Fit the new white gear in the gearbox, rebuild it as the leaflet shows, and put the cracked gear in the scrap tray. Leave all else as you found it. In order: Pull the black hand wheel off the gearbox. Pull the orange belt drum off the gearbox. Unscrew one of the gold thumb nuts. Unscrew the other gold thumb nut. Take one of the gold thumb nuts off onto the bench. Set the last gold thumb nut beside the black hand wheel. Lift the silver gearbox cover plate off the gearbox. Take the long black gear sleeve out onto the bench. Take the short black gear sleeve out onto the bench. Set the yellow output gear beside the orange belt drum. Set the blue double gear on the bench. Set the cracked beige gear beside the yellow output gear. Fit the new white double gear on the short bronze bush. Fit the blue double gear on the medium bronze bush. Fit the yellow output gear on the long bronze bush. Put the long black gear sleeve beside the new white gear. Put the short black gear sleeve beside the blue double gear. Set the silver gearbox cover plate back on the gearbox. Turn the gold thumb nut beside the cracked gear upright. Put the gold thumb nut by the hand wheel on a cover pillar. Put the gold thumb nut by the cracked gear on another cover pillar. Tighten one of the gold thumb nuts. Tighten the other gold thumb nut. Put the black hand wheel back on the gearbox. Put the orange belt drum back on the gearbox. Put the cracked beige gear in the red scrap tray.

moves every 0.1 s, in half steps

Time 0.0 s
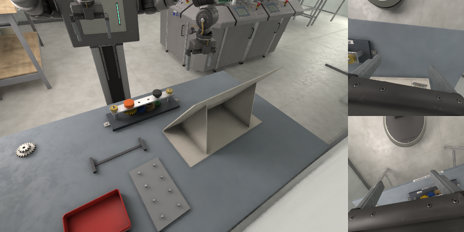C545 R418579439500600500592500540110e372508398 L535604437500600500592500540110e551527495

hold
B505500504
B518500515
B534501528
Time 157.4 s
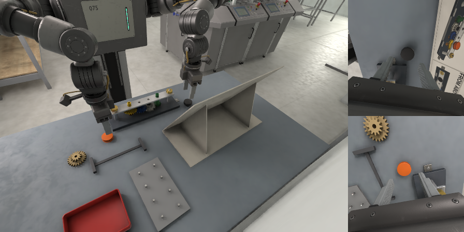C545 R444623352500600500448500585059e388530356 L523621407500600500540500409059e547527458

R498526492 L509534502500470500500
R499516498 L502526499500488500500
L500512500
hold
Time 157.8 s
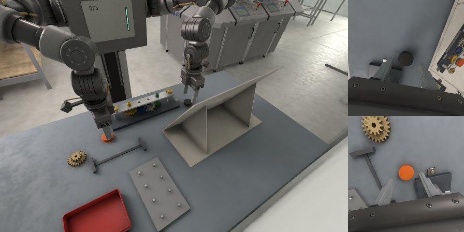C545 R444627351500600500447500585059e388533356 L524626406499600500553500415059e549531457

hold
hold
hold
R499510498500500500503 L502512499502500499503
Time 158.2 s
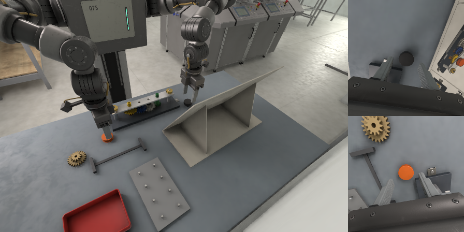C545 R444627351500600500447500585059e388532356 L524626407500600500553500415059e549531457

R498520499500500500497 L499522498501500498497
R496536499 L499530498e497514490
R498544499 L499528498e500514494
R498540501 L500530500e500514494
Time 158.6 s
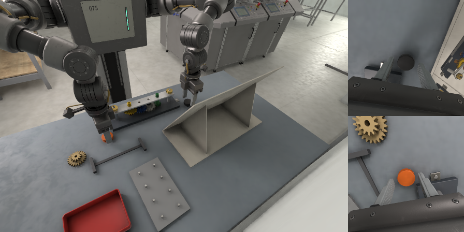C545 R443635351500600500447500585056e388537355 L524632406501600500553500415056e548534455

R500526500 L500526500
R498514501 L500516500
L500506500
hold
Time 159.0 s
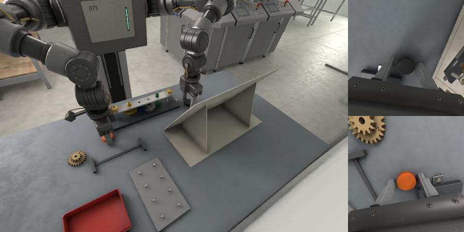C545 R443637351500600500447500585056e389539354 L524635406501600500553500415056e548536454

R500498500500500500474 L500500500500502500473
hold
hold
hold
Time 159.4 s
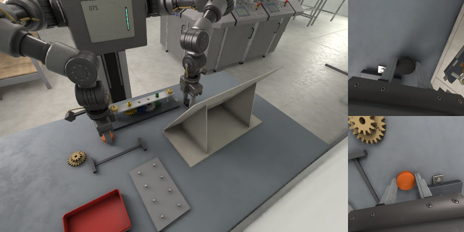C545 R443637351500600500447500585041e389539354 L524635406501600500552500415040e548536454

hold
hold
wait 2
R501484502 L500482500
R501466502 L500462500
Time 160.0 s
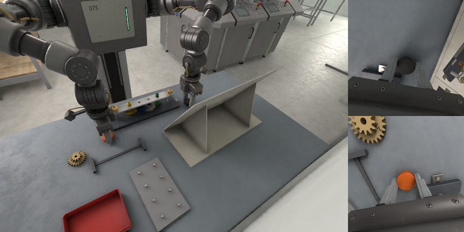C545 R443635351500600500447500585041e389539354 L524633406501600500552500415040e548536454

R500446500e497460509 L501442502
R499436502 L497432503
R502428508 L489426499
R507430517 L478428496501500502500
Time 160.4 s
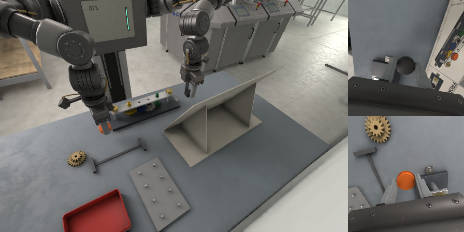C545 R444622352500600500447500585041e387530356 L523619406501600500552500415040e547527457

R520442538 L455444490
R532458557 L436460488
R537470566 L429474486e462478470
R538478570 L429482486e462480470
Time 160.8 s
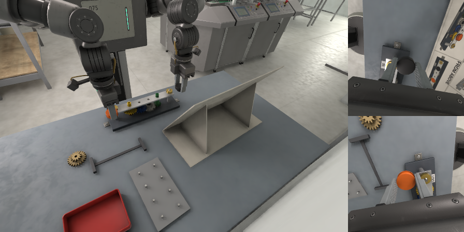C545 R450614363500600500447500585041e391524359 L511612404500600500552500415040e541521454

R540488578501500498500 L418490485499500502500e461490466
R546498584505500494500 L404498481495500506500e459500462
R544504579509500487500 L406504480491500513500
R538508564511500482500e500516494 L420508482489500518500
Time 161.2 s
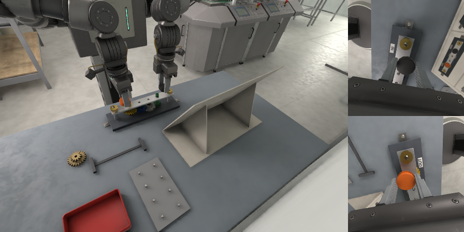C545 R459613379506600503447501585041e398524362 L492611400495600496552500415040e534521447

R520510538510500484500 L453510491491500517500
R502512514506500492500 L485514500495500510500
R496516501503500497500 L501518504
R498520499 L501520502
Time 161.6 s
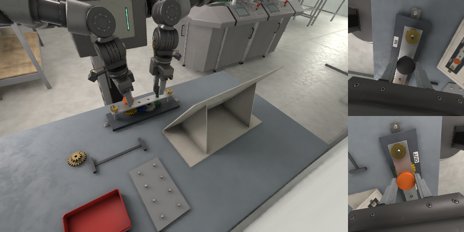C545 R460616382511599507447500585041e396527360 L489615400488599493552500415040e536525447

R503516503 L495514497
R508508506 L492508494
R508504506495500506500 L493504496503500495500
R506502505493500512500 L498502499507500488500
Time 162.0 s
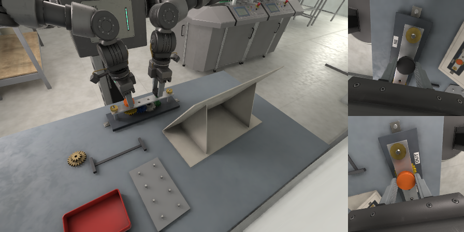C545 R460618382508600505448500585041e399528361 L488616399491599495552500415040e535526445

R503502503492500515500 L498502501510500484500
R501502502492500515500 L501502502508500485500
R501502502494500508500 L502500501505500490500
hold
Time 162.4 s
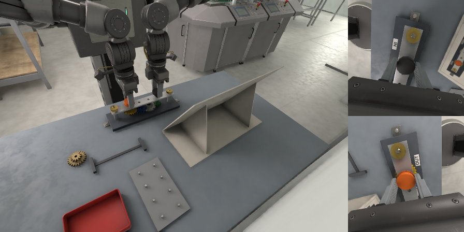C545 R460619382500600500448500585041e406526365 L488617399500600500552500415040e528524441

hold
hold
R501504502 L500506500
R500510500 L501512502
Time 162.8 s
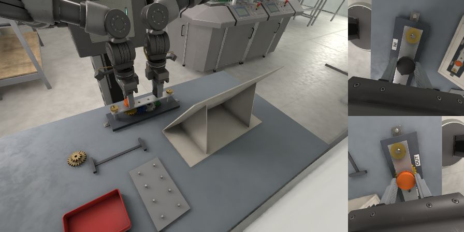C545 R460619382500600500448500585041e406526365 L488617399500600500552500415040e527524440

R500516500 L501514502
R501514502 L502512501
R501504502 L502502499
R501496502 L502496499
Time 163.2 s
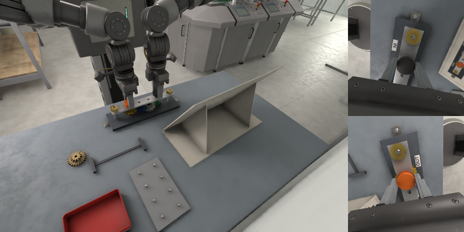C545 R460620382501600500448501585041e406527364 L488618399500600500552500415040e528526440

L502494499
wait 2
R501494502
R501492502
hold
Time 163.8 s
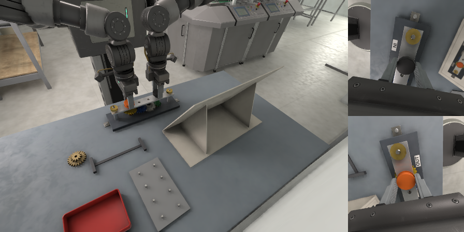C545 R460620382500600500448500585041e406527364 L488618399500600501552501415040e528526440

hold
hold
hold
R501498502
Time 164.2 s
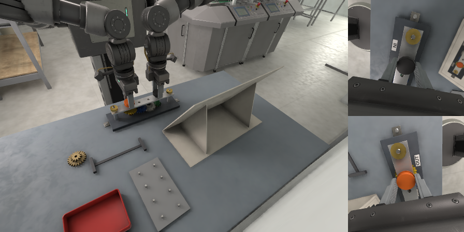C545 R460619382500600500448500585041e406527364 L488618399500600500552500415040e528526440

R501494502
hold
hold
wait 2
R501504502
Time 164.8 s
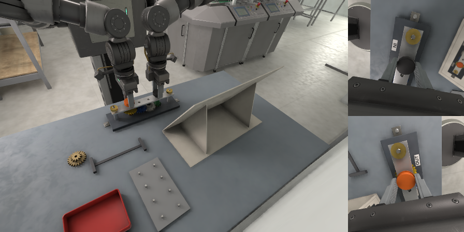C545 R460618382500600500448500585041e406526365 L488618399500600500552500415040e528526440

R501510502
R501512502
R501512502
R501512502
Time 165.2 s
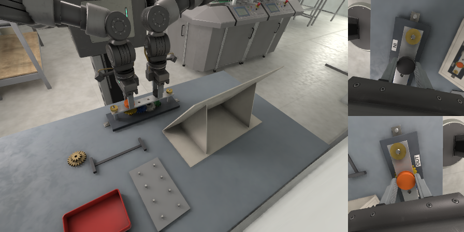C545 R460620382500600500448500585041e406527364 L488618399500600500552500415040e528526440

R501516502
R501512502
R501506502
R501500502
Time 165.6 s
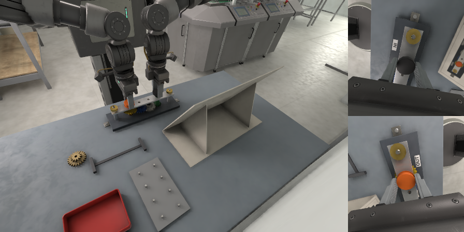C545 R460620382501600500448501585041e406528364 L488618399500600500552500415040e528525440

R501496502
Re504490505
hold
hold
